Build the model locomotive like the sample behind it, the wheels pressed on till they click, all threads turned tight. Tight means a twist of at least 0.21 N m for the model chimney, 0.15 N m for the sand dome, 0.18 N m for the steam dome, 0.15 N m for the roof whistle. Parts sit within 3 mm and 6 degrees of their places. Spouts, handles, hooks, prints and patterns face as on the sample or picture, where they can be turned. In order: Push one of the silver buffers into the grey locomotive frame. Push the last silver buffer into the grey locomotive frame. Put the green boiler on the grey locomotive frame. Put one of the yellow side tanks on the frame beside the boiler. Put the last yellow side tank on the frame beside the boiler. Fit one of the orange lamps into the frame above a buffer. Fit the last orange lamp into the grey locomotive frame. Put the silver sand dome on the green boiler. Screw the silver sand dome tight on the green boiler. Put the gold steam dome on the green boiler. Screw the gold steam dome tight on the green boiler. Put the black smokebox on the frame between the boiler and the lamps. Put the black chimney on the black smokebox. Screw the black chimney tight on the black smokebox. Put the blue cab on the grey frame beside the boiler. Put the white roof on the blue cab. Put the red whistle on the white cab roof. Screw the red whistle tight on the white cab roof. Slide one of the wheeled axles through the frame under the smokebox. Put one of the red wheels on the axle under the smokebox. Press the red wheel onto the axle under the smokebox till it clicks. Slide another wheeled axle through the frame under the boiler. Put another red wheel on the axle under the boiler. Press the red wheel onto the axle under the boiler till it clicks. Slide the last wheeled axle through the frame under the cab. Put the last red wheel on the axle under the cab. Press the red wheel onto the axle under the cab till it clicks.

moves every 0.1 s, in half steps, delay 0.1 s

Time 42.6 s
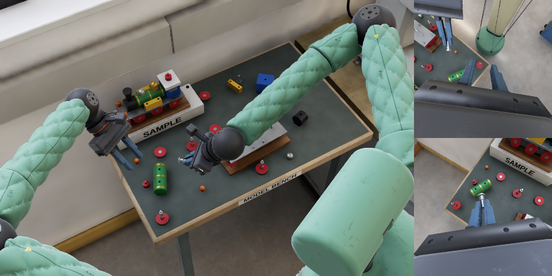C555 R473844476442576529533490594007e605764526 L442822460557575467448502415035e392739358

R503466489499516530500 L574558553490494485500e532592585
R501474490501512523500 L568550551491494486500e536580578
R503482491500508514500 L561544544491494489500e531594563
R501492493e500512500 L543532530494494492500e525584546
R498494496500500503500 L527520518496496493500
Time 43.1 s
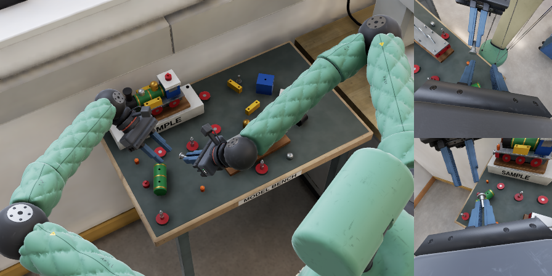C555 R474838474430562536546500589007e610773525 L460836475567564463452500412035e398761376

L514508508
L509506503
hold
L501498499
hold
